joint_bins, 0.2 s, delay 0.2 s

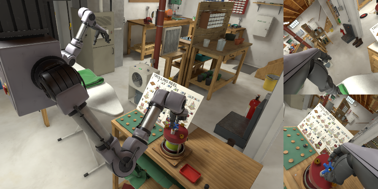R joints 14 32 115 41 -87 -3, 516 -365 202, 0 0 -100, 95 33 0, 27, tips 15 23 124, 23 70 125, 5 59 125, -12 43 56, -28 40 51. L joints 53 27 97 28 -112 3, 593 425 416, 0 0 -100, -100 0 0, 96, tips 15 12 123, 26 -105 124, 5 -106 125, -16 -106 122, -40 -102 103. Torso joints 804. Base. Camera -146 -771 805, 61 61 -51, 73 -68 7

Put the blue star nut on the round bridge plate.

127 127 128 127 129 127 31 128 128 128 128 128 128 128 128 128 128 128 128 128 128 128 128 128 128 128 128 128 255 128 128 128 128 128 128 128 128 128 128 128 128 128 128 128 128 128 128 128
